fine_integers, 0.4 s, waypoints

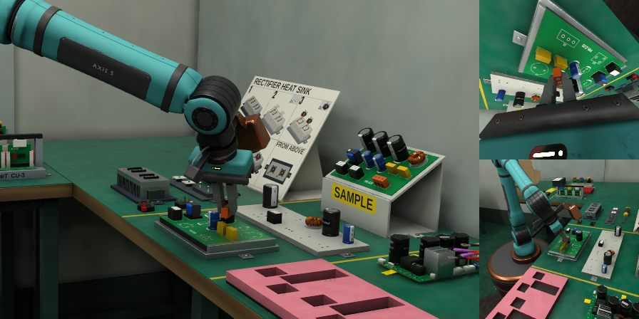R 475 -419 79, 40 17 -90, -41 91 -1, 13. Camera -610 -1416 442, 73 66 -18, 67 -74 4
47545,-41904,7878,-5621,26430,1148,1253

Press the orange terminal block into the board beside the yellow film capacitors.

43673,-41370,6878,-13764,23669,3138,11
